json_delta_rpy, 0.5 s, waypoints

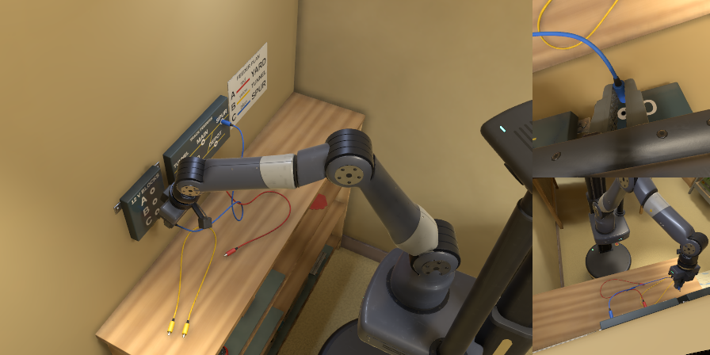R 666 220 208, 40 0 -92, 2 100 1, 12. Base. Camera 75 841 1235, 32 -61 -73, -89 -46 0

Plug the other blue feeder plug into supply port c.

{"arm": {"position": {"x": 0.2, "y": -3.5, "z": 1.0}, "grip": 0.00}, "base": {"forward": 0.1, "left": 0.1, "turn_left": 0.0}}
